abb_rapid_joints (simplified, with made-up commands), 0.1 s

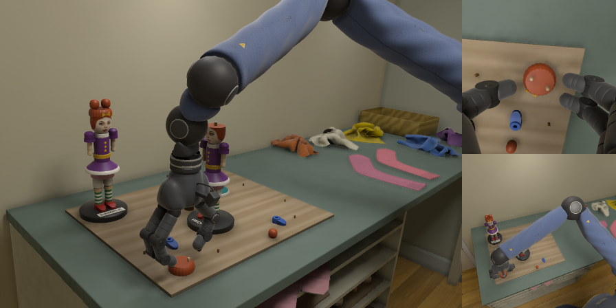R joints 120 -8 -117 90 -58 29 117, 688 266 48, 0 0 -100, 30 95 0, 58, tips 0 -41 166, 15 39 167, -15 40 168. Torso joints 513. Camera 290 885 488, 42 -86 -30, -89 -46 6
MoveAbsJ [119.7,-8.2,-117.4,90.4,-57.7,28.6,117.4], v10, fine, tool0;
g_MoveTo 58.1;
Set_thumb [0.0,-41.2,166.4];
Set_index [15.2,39.2,167.3];
Set_middle [-15.2,39.6,167.7];
Set_torso [513.3];

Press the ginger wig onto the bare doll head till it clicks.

MoveAbsJ [118.7,-8.6,-118.6,90.7,-56.3,27.5,118.0], v150, fine, tool0;
g_MoveTo 57.2;
Set_thumb [0.0,-39.7,164.9];
Set_index [15.2,37.2,164.3];
Set_middle [-15.2,37.8,164.7];
Set_torso [512.2];
